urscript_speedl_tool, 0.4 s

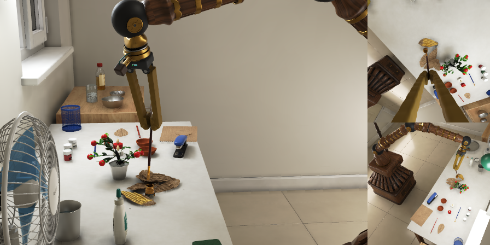R -93 380 1328, 13 93 34, -95 1 32, 4. Camera 598, 0 28 96, 100 0 0

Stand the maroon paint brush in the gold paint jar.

speedl(in_tool([0.020, -0.012, -0.007, -0.06, -0.13, 0.05]), a=5)
rq_move(255)
